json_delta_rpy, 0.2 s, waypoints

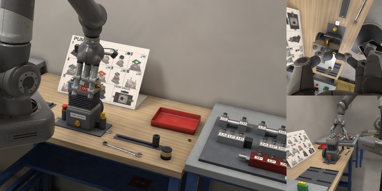R 391 209 1003, 7 16 -98, -62 -77 -17, 5, tips 0 -16 159, 30 95 176, 0 12 160, -30 106 171. Base. Camera -183 -1186 1596, 47 79 -39, 88 -47 9

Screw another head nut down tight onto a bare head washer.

{"arm": {"position": {"x": -0.7, "y": 0.6, "z": -0.1}, "rotation": {"roll": -0.3, "pitch": -0.4, "yaw": 3.0}, "grip": 0.00, "thumb": {"thumb_x": 0.0, "thumb_y": 1.0, "thumb_z": 0.0}, "index": {"index_x": 0.0, "index_y": -0.1, "index_z": 0.1}, "middle": {"middle_x": 0.0, "middle_y": -1.0, "middle_z": 0.0}, "ring": {"ring_x": 0.0, "ring_y": 1.0, "ring_z": 0.0}}}
